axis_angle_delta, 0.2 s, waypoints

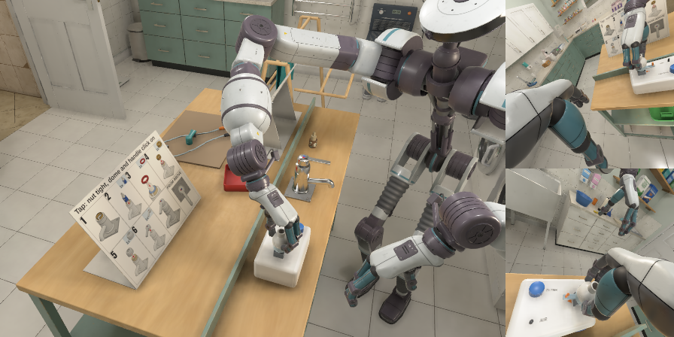R 750 -76 155, -1 1 -100, 9 100 1, 39, tips 19 28 153, 34 88 154, 8 87 154. L 753 229 232, 0 0 -100, -83 56 0, 119, tips 22 14 152, 30 -130 154, 6 -130 154. Base. Camera 1320 396 985, -55 -56 -62, -72 70 0

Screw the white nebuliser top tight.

right position: -0.2 0.1 -0.2; rotation: 0.00 0.00 -1.00 6.0; gripper: 2.4; thumb: 0.4 0.5 0.0; index: 0.0 -0.1 0.0; middle: 0.0 -0.1 0.0
left position: 0.0 0.0 0.0
base: 0.0 0.0 0.0
